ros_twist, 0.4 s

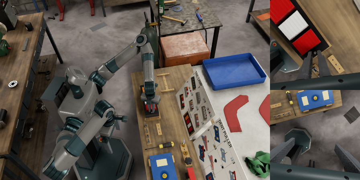R 417 -299 446, 0 0 -100, 0 -100 0, 128. L 488 173 90, 0 0 -100, 99 -12 0, 16. Base. Camera 805 -856 1541, -25 62 -75, 96 26 -11

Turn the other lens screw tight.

right_twist: {linear: {x: 0.000, y: 0.000, z: 0.000}, angular: {x: 0.00, y: 0.00, z: 0.00}}
right_gripper: {position: 0.128}
left_twist: {linear: {x: -0.008, y: 0.000, z: -0.029}, angular: {x: -0.01, y: 0.00, z: 0.00}}
left_gripper: {position: 0.000}
cmd_vel: {linear: {x: 0.000, y: 0.000}, angular: {z: 0.000}}
